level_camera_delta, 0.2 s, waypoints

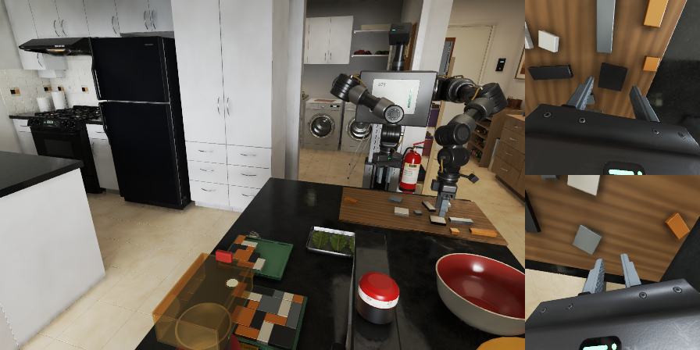R 531 484 1182, 0 100 0, -99 0 -13, 30. L 670 522 976, 0 100 0, -36 0 -93, 64. Base. Camera 1496, 0 36 93, 100 0 0

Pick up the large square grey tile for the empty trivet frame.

R500500500500500502499 L500524502
